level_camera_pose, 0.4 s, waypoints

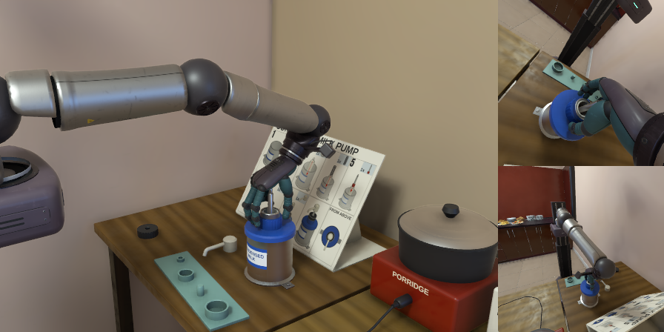R 48 496 1086, -1 100 -1, -90 -1 -44, 62, tips 15 8 124, 24 85 126, 6 85 126, -10 41 65, -21 40 58. Base. Camera 644, 0 33 95, 100 0 0
R512624522499600499410499456062t500500500i500500500m500500500r500500500l500500500 B500500500

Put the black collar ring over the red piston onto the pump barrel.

R512623523500600500458500409076t500493500i500507500m500507500r500499501l500499501
